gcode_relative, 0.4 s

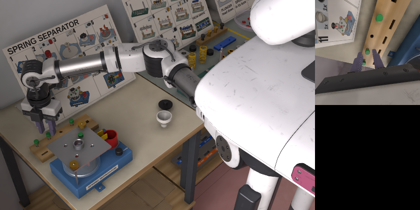R 829 185 57, -1 1 -100, -86 -51 0, 29. Base. Camera -70 582 989, 53 -53 -67, -70 -71 0

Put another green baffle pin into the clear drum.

G91 G1 X0.0 Y0.2 Z-9.2 A-0.4 B-0.3 C0.0 S23.8
